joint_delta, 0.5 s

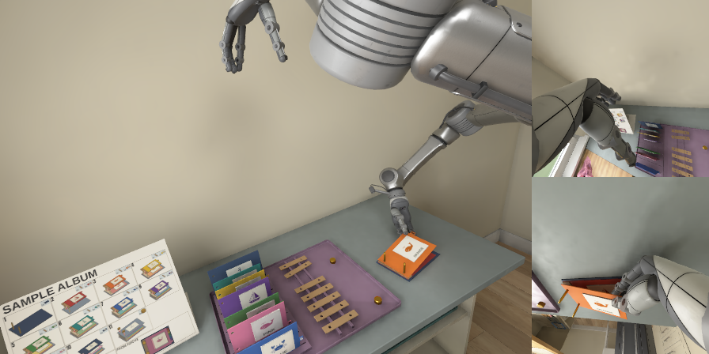R joints 35 70 -78 83 -50 62 -113, 414 -279 48, -34 93 -15, -9 -19 -98, 1, tips 17 41 134, 25 58 137, 7 59 135, -11 58 132. L joints 113 43 -58 79 80 -101 59, 691 73 706, 0 0 -100, -100 0 0, 104, tips 9 10 133, 25 -112 135, 6 -113 135, -11 -113 131. Torso joints 809. Base. Camera 379 609 690, 51 -77 -38, -86 -48 -18

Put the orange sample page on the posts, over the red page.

R500500500499500501499524t498489500i500514499m500513500r500514500 L500499500499500500500500 B500500500
